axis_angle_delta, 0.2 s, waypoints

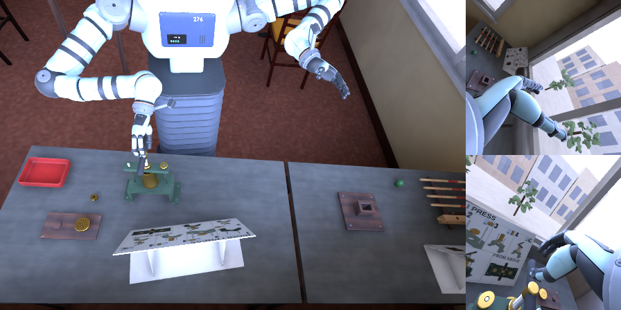R 451 -167 356, 40 5 -92, 83 -44 34, 34, tips 12 16 104, 20 62 105, 5 63 105. L 457 362 617, 94 -28 17, -33 -88 35, 81, tips 13 10 103, 18 -89 104, 3 -89 105. Base. Camera 954 -74 1094, -52 21 -83, 18 98 13

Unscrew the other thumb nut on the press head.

right position: -0.1 5.5 -1.8; rotation: 0.06 0.99 -0.14 10.8; gripper: 3.4; thumb: 0.0 0.0 0.0; index: 0.0 0.0 0.0; middle: 0.0 0.0 0.0
left position: 0.0 0.1 0.0; rotation: -0.53 -0.37 -0.77 0.1
base: 0.0 0.0 0.0
